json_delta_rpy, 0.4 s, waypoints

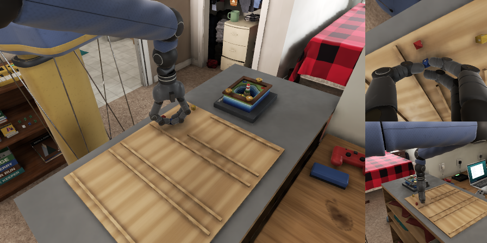R 610 -138 886, 0 1 -100, 71 70 1, 3, tips 0 -16 159, 15 14 161, -15 5 157. Camera 953 -728 1438, -35 69 -63, 91 42 -4

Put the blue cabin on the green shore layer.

{"arm": {"position": {"x": 8.5, "y": 16.8, "z": 68.0}, "rotation": {"roll": -0.2, "pitch": 0.2, "yaw": 4.6}, "grip": 0.00, "thumb": {"thumb_x": 0.0, "thumb_y": 6.2, "thumb_z": -3.8}, "index": {"index_x": 0.0, "index_y": -9.0, "index_z": -4.0}, "middle": {"middle_x": 0.0, "middle_y": 0.4, "middle_z": 0.1}}}
